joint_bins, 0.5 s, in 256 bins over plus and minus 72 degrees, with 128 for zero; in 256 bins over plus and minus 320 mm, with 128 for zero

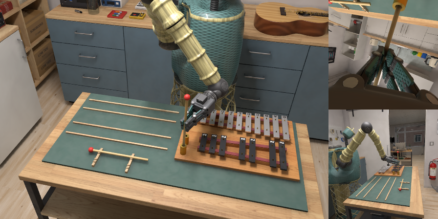R joints 139 12 35 125 57 92 144, 740 -168 181, 77 -61 -22, 62 79 -1, 8. Torso joints 505. Base. Camera 1680 -252 977, -79 0 -61, -1 100 1

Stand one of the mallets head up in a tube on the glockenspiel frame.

125 127 127 128 126 129 131 0 128 128 128 128
